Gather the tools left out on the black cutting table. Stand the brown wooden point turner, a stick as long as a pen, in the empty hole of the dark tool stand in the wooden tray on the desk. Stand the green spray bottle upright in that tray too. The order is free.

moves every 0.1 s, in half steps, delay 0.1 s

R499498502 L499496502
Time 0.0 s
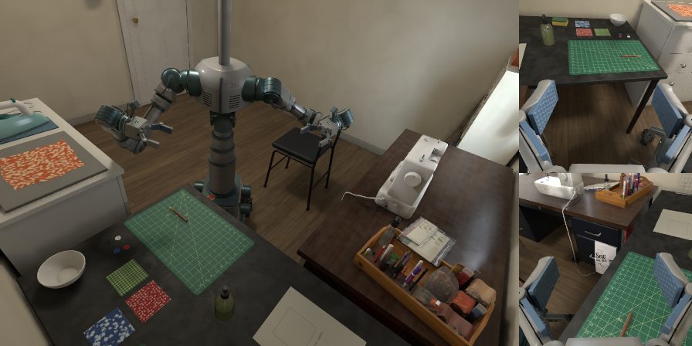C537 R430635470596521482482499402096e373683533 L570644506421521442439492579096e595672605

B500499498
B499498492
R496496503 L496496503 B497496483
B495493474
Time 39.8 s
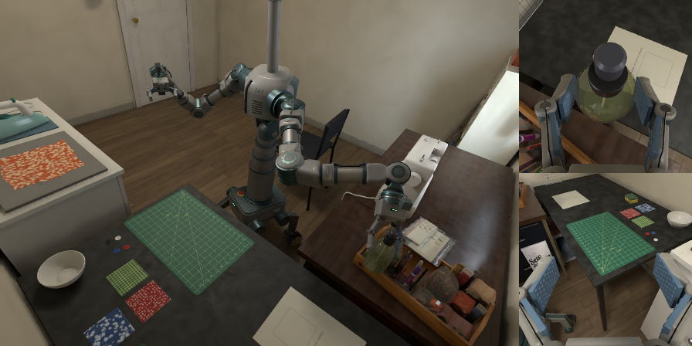C537 R407634553533521408406499466096e431683635 L604648372479564427404500528062e542634439

R501498503 L603476549500510500500
L602480551500510500500
L603484553498510499500
L601490557498510499500
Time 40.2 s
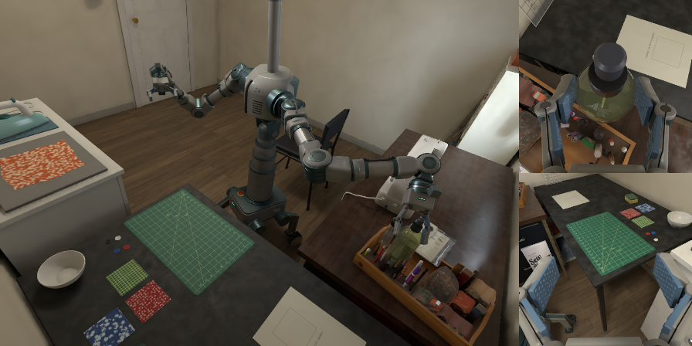C537 R407634553533521408406499466096e431683635 L626645382473564428406500535062e564630439

L598494558500512500500
L595504560500514500500
L589516559498514499500
L566542547498512499500
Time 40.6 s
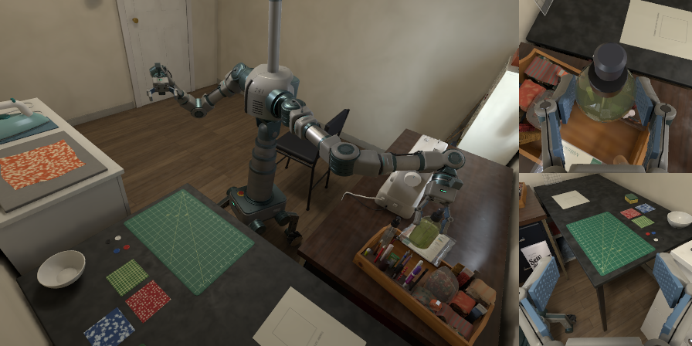C537 R407634553533521408406499466096e431683635 L647646394466564431410500544062e586625446

L537566532501510498500
L515582515501506498500
L503586506
L498586504
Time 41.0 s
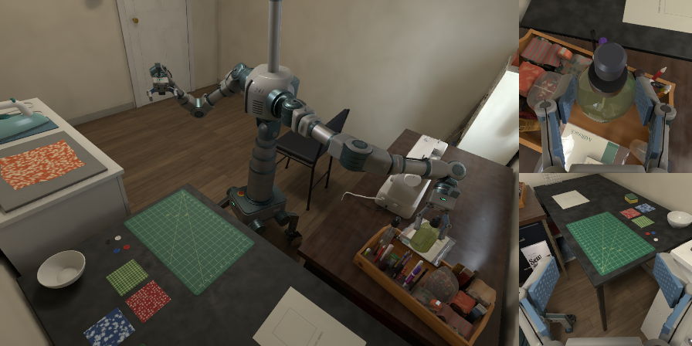C537 R407634553533521408406499466096e431683635 L655661399462564433414501550062e598624452

L500584504
L501580503
L501576503
L500566504
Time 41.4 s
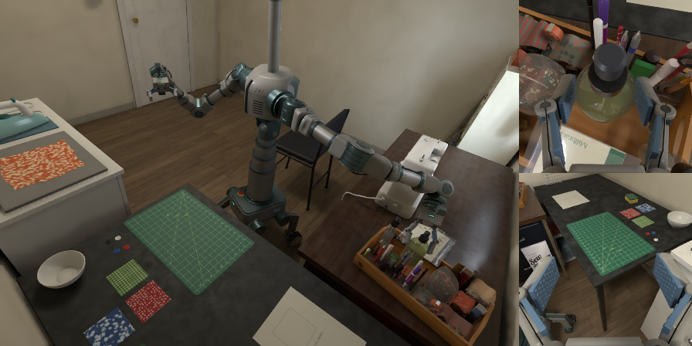C537 R407634553533521408406499466096e431683635 L655681399462564433413501550062e600626453

L500556504
L500540504
L501526503
L501516503
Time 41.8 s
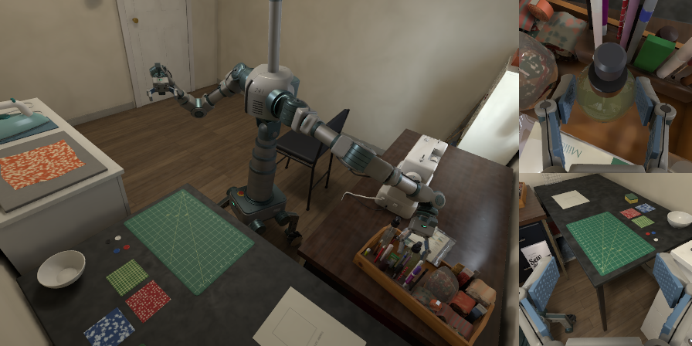C537 R407634553533521408406499466096e431683635 L655693399462564433413501550062e603629456

L500510504
L500508504
hold
L501508503
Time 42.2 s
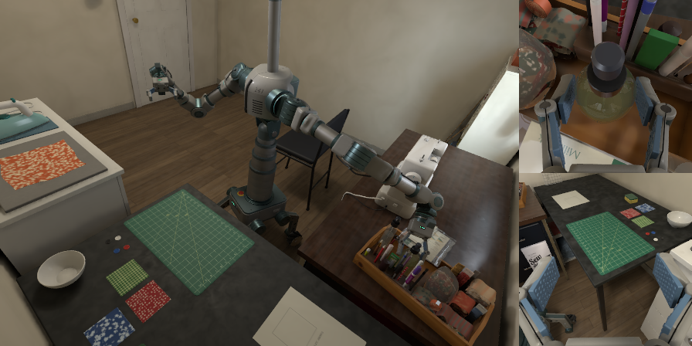C537 R407634553533521408406499466096e431683635 L655694399462564433413501550062e605630457

hold
hold
L501508503503500499515
hold
hold
